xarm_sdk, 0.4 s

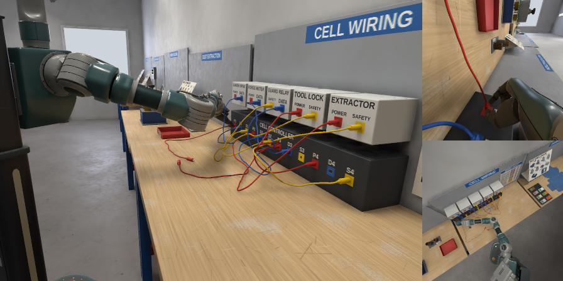R 740 -348 78, 62 -50 -61, 63 78 0, 6, tips 16 33 123, 16 62 126, 7 45 63, -10 43 56, -22 41 51. Base. Camera -489 -848 339, 87 42 -25, 44 -90 1
arm.set_servo_cartesian([739.6, -348.1, 77.9, -179.8, 52.5, 141.1])
arm.set_gripper_position(53)
arm.move_thumb(16.2, 32.6, 123.5)
arm.move_index(16.0, 62.1, 125.7)
arm.move_middle(6.5, 45.2, 62.5)
arm.move_ring(-10.2, 42.9, 55.8)
arm.move_little(-21.9, 41.3, 50.7)
base.move(0.0, 0.0, 0.0)

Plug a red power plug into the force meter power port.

arm.set_servo_cartesian([707.6, -316.7, 157.4, -179.8, 52.6, 141.1])
arm.set_gripper_position(87)
arm.move_thumb(15.2, 29.6, 124.5)
arm.move_index(15.0, 65.1, 125.7)
arm.move_middle(6.6, 45.1, 71.4)
arm.move_ring(-10.2, 39.4, 64.2)
arm.move_little(-21.0, 39.4, 58.1)
